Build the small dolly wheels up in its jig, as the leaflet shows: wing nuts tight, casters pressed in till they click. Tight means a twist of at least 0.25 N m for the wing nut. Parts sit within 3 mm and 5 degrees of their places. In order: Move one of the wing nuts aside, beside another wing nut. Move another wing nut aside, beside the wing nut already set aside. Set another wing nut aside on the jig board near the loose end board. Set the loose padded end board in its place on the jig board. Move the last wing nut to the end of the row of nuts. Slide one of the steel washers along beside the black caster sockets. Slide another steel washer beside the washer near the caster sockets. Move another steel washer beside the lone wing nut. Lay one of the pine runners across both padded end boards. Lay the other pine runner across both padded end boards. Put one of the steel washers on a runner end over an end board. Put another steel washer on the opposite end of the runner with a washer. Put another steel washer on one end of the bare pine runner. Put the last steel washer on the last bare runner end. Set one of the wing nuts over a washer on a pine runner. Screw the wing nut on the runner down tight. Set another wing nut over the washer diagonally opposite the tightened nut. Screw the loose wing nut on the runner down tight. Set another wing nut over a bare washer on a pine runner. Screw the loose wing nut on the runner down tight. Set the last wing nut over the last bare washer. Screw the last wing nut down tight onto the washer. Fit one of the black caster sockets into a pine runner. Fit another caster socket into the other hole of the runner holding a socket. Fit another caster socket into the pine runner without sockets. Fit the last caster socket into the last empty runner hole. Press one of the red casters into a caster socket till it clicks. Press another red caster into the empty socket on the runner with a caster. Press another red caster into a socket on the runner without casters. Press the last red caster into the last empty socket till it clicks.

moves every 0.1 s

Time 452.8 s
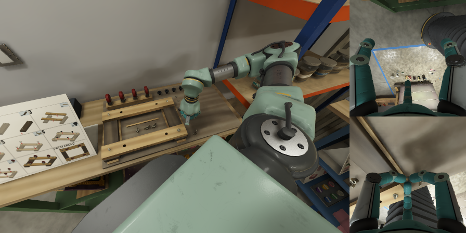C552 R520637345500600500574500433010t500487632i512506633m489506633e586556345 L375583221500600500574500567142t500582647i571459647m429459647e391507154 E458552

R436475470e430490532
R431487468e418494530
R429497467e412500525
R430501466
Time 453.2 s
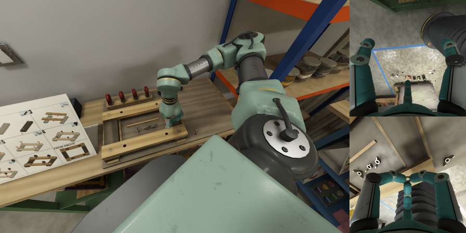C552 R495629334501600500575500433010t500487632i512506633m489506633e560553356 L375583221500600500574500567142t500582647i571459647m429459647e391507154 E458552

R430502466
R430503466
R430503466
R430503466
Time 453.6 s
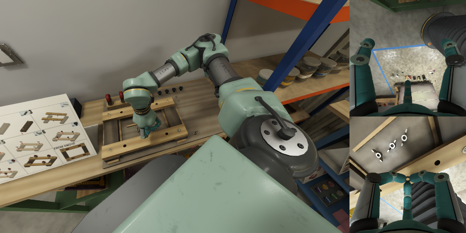C552 R470630322501600500575499433010t500487632i512506633m489506633e529556357 L375583221500600500574500567142t500582647i571459647m429459647e392507154 E458552

R430503467
R430503467
R433503469
R439502471
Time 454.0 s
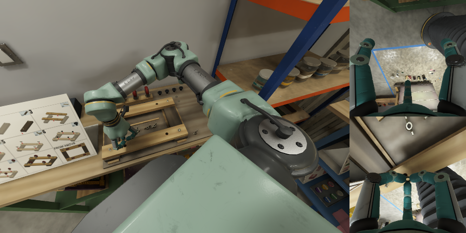C552 R446631311501600500575499433010t500487632i512506633m489506633e502559350 L375583221500600500574500567142t500582647i571459647m429459647e392507154 E458552

R452501477
R465500483
R482500491
R493499496
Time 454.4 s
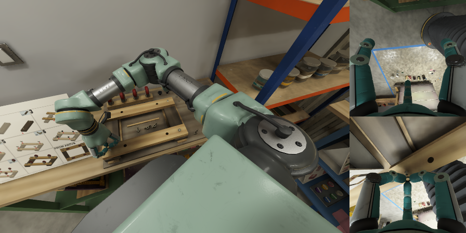C552 R431632305501600500575500433010t500487632i512506633m489506633e489560342 L376583221500600500574500567142t500582647i571459647m429459647e392507154 E458552

R500499499
hold
hold
hold
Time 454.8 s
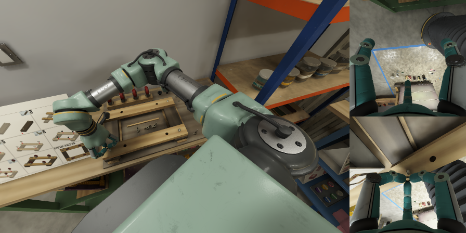C552 R430632304500600500575500433010t500487632i512506633m489506633e488560342 L375583221500600500574500567142t500582647i571459647m429459647e392507154 E458552

hold
Rt500502499i495498496m505498496
hold
hold
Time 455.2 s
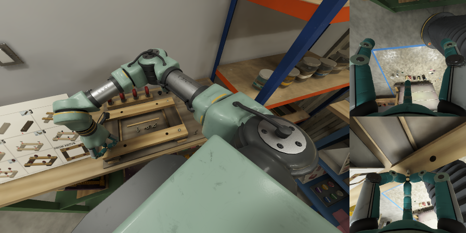C552 R430632304500600500575500433010t500487632i512506632m489506632e489560342 L375583221500600500574500567142t500582647i571459647m429459647e392507154 E458552

R503505501
R503512502
R503515502
R502513502
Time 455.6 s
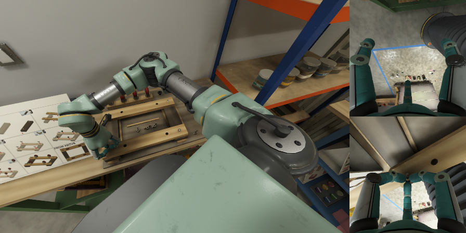C552 R431636305500600500575500433010t500487632i512506632m489506632e489562342 L375583221500600500574500567142t500582647i571459647m429459647e392507154 E458552

R502507501
R502503500
hold
hold
R501501499
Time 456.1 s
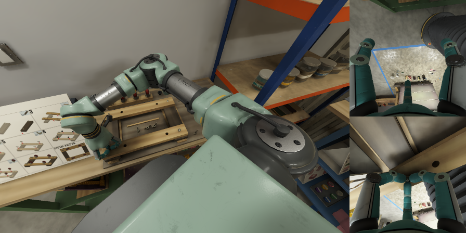C552 R431638305500600500575500433010t500487632i512506632m489506632e489564342 L375583221500600500574500567142t500582647i571459647m429459647e392507154 E458552

R501503500t500502499i496498497m504498497
Rt500501500i499499499m501499499
R502501500t500499500i501500500m499500500
Rt500498500i502501500m498501500
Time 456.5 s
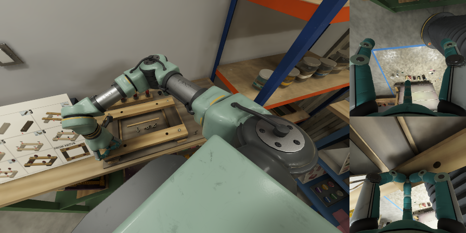C552 R431639305500600500575500433010t500487633i512506632m488506632e489565342 L375583221500600500574500567142t500582647i571459647m429459647e392507154 E458552

Rt500496500i503502500m497502500
Rt500494500i505504500m495504500
hold
hold
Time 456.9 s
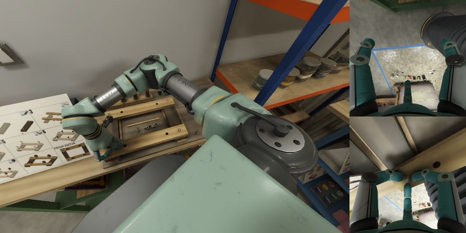C552 R431639305500600500575500433021t500481633i516509632m484509632e489565342 L375583221500600500574500567142t500582647i571459647m429459647e392507154 E458552

hold
hold
R501497500
R501487500
R502475501t500498500i501501500m499501500
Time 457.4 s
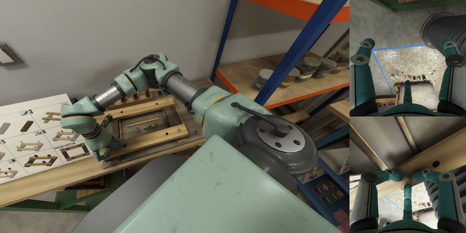C552 R431637305500600500575500433023t500480633i517510632m483510632e489564342 L375583221500600500574500567142t500582647i571459647m429459647e392507154 E458552

R509464508
R517461517t500499500
R531470533
R543483546
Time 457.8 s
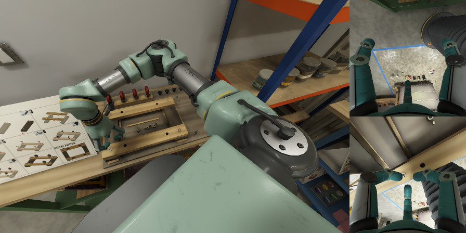C552 R438626312500600500575500433026t500479633i518511632m482511632e495556346 L376583221500600500574500567142t500582647i571459647m429459647e392507154 E458552

R552497555
R555503558
R555506559
R554506559
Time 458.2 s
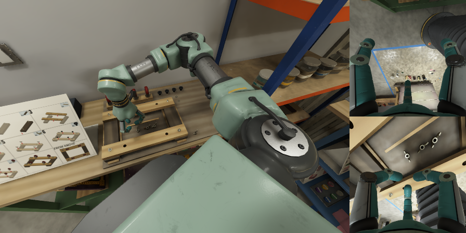C552 R456627332500600500575500433026t500479633i518511632m482511632e518554355 L375583221500600500574500567142t500582647i571459647m429459647e392507153 E458552

R554506559
R554506559
R555506559
R555506559
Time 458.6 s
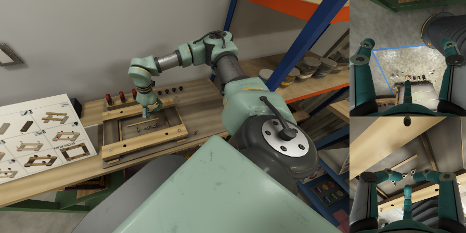C552 R472629351500600500575500433026t500479633i518511632m482511632e541554358 L375583220500600500574500567142t500582647i571459647m429459647e392507154 E458552

R555506559
R555506559
R554506559
R553506558
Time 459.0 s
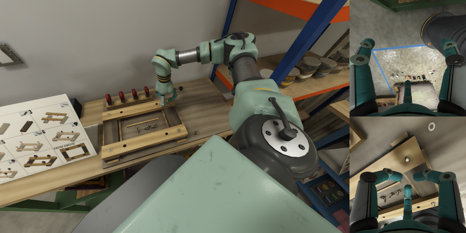C552 R493632374500600500575500433026t500479633i518511632m482511632e558554356 L375583221500600500574500567142t500582647i571459647m429459647e391507153 E458552

R551507555
R547508550
R535513537
R522516523e500506500
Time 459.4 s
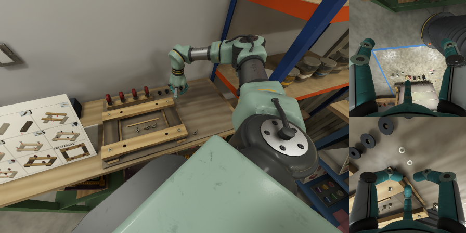C552 R508636391500600500574500433026t500479633i518511632m482511632e565555354 L375583221500600500574500567142t500582647i571459647m429459647e391507153 E458552

R510513509e496503501
R503506502
hold
hold
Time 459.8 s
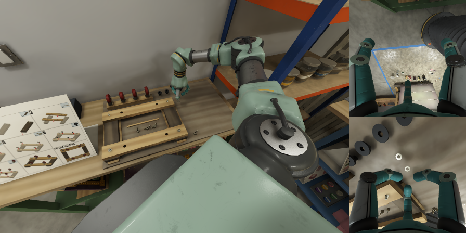C552 R510639392500600500575500433026t500479633i518511632m482511632e565557354 L375584221500600500574500567142t500582647i571459647m429459647e391508154 E458552

hold
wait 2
R500498500
hold
hold
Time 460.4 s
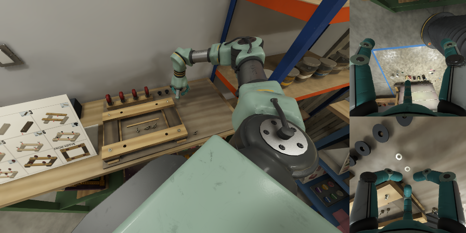C552 R510639392500600500575500433026t500479633i518511632m482511632e565557354 L375583221500600500574500567142t500582647i571459647m429459647e391508154 E458552

R500498499
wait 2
R500507499e497509501 Le501503503
R500517499e495514501
R501527499e493516501
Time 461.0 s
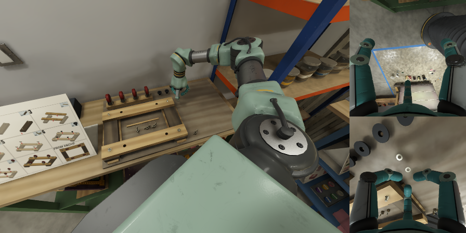C552 R509640392500600500575500433026t500479633i518511632m482511632e564557355 L375582221500600500574500567142t500582647i571459647m429459647e392507154 E458552

R501528499e492514501
R501524499
R500519499
R500509499
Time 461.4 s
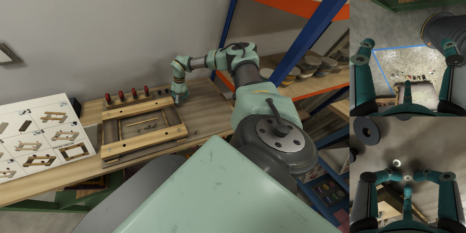C552 R510649392500600500575500433026t500479633i518511632m482511632e562561355 L375582221500600500574500567142t500582647i571459647m429459647e392507153 E458552

hold
hold
Rt500504501i497498501m503498501
hold
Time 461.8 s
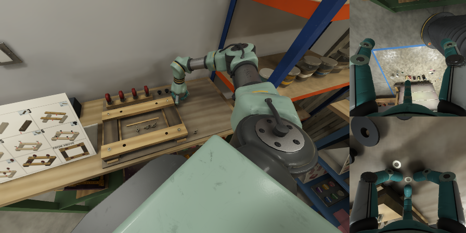C552 R509649393500600500574500433023t500481633i517510633m483510632e562562355 L375582221500600500574500567142t500582647i571459647m429459647e392507154 E458552

R501501499t500505500i496497500m504497500
Rt500504500i496497500m504497500
Rt500504500i496497500m504497500
Rt500504500i496497500m504497500
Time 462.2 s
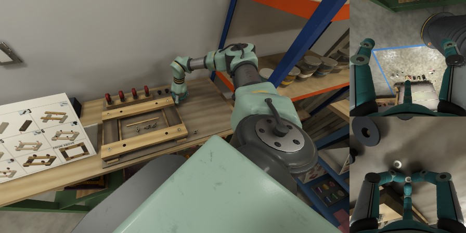C552 R509649393500600500575500433014t500486633i513508633m487508633e562562355 L375582221500600500574500567142t500582647i571459647m429459647e392507154 E458552

Rt500504500i496497500m504497500
Rt500504500i496498500m504497500
Rt500499500i499500500m501500500
Rt500501498i497498497m503498497
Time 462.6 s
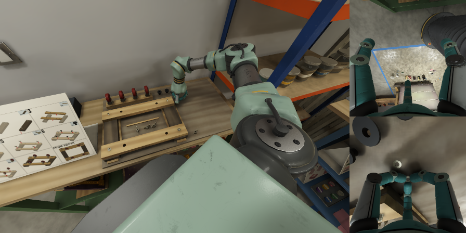C552 R509649393500600500574500433010t500488633i512506633m489506633e562562355 L375582221500600500574500567142t500582647i571459647m429459647e392507154 E458552

Rt500503497i495497496m505497496
Ri495498497
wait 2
R501489498
R498476496
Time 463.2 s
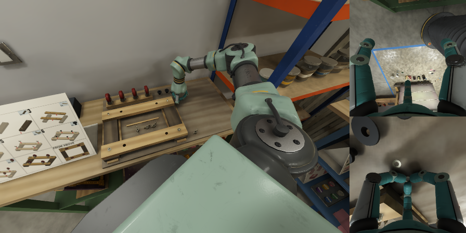C552 R509648392500600500575500433010t500487632i512506632m489506632e562561355 L375582221500600500574500567142t500582647i571459647m429459647e392507154 E458552

R487461490
R476453481
R465456473
R461464470
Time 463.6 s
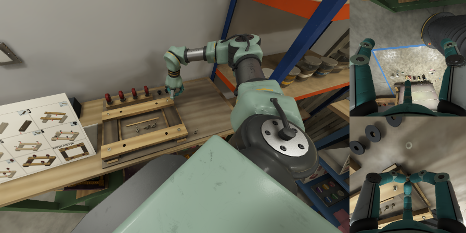C552 R500634386500600500575500433010t500488632i512506632m489506632e562555355 L375582221500600500574500567142t500582647i571459647m429459647e392507154 E458552

R466480474
R476492482
R488499490
hold
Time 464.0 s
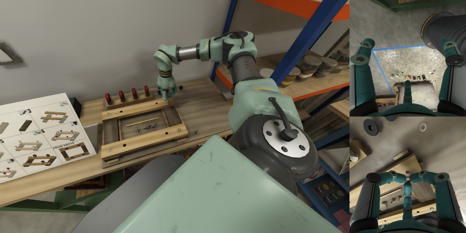C552 R493631380500600500575500433010t500488632i512506632m489506632e557553357 L375582221500600500574500567142t500582647i571459647m429459647e392507154 E458552

hold
hold
R501499499
hold
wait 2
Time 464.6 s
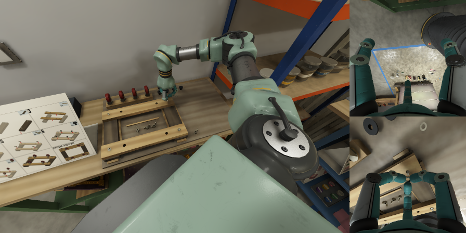C552 R492631380500600500575500433010t500488632i512506632m489506632e557553356 L375582221500600500574500567142t500582647i571459647m429459647e392507153 E458552

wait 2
R501506499
R501512499
R501516500
R500513500
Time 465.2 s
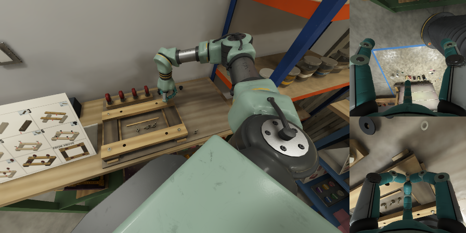C552 R492634380500600500575500433010t500488632i512506632m489506632e556555357 L375582221500600500574500567142t500582647i571459647m429459647e392507154 E458552

R501508500
hold
hold
hold
R501500499
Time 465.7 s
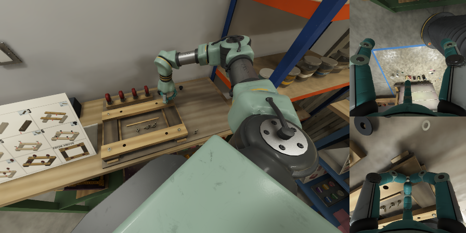C552 R492637380500600500575500433010t500488632i511507632m489506632e556556357 L375582221500600500574500567142t500582647i571459647m429459647e392507153 E458552

R500502499t500502499i497498498m504498498
R500503499t500501499i499499499m501499499
Rt500499500i501500500m499500500
Rt500498500i502501500m498501500
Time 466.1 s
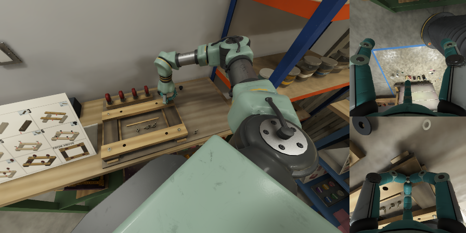C552 R492638380500600500575500433010t500487632i512507632m489506632e555557357 L375582221500600500574500567142t500582647i571459647m429459647e392507153 E458552

Rt500496500i503502500m497502500
Rt500494500i505503500m495503500
Rt500495500
Rm497502500
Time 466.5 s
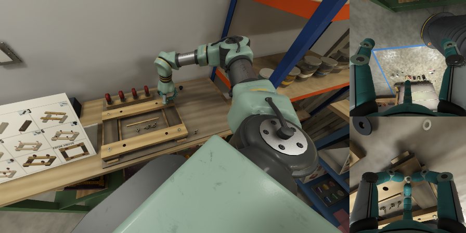C552 R492638380500600500575500433020t500482632i516509632m484509632e555557357 L375582221500600500574500567142t500582647i571459647m429459647e392507153 E458552

hold
hold
R501496499
R501487499
R502474501t500498500i501501500m499501500
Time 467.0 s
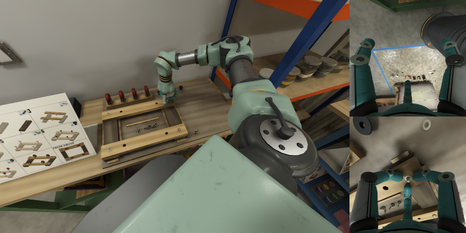C552 R492637380500600500575500433023t500481632i517510632m483510632e556556357 L375582221500600500574500567142t500582647i571459647m429459647e392507153 E458552

R506462508
R513456518
R523467534
R531484547
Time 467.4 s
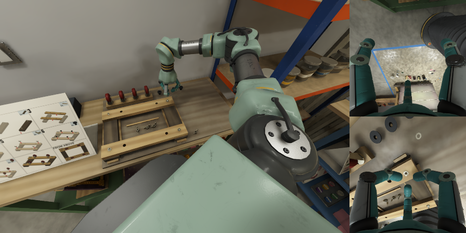C552 R496624386500600500575500433026t500479632i518511633m482511632e559550356 L375582221500600500574500567142t500582647i571459647m429459647e392507154 E458552

R533511549
R527531541
R517539525
R508535512
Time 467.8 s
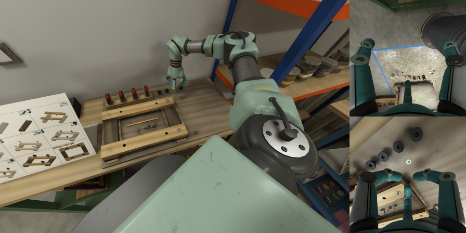C552 R505631401500600499575499433026t500479632i518511633m482511632e557554356 L375582221500600500574500567142t500582647i571459647m429459647e392507153 E458552

R503521503
hold
hold
hold
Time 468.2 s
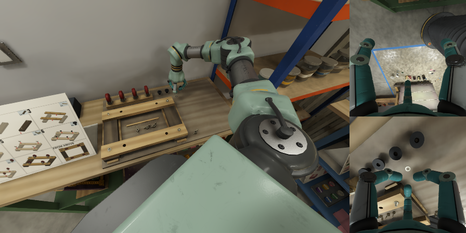C552 R506637402500600500575500433026t500479632i518511633m482511632e557557356 L375582220500600500574500567142t500582647i571459647m429459647e392507153 E458552

hold
R501508499
R501518499
R501527498
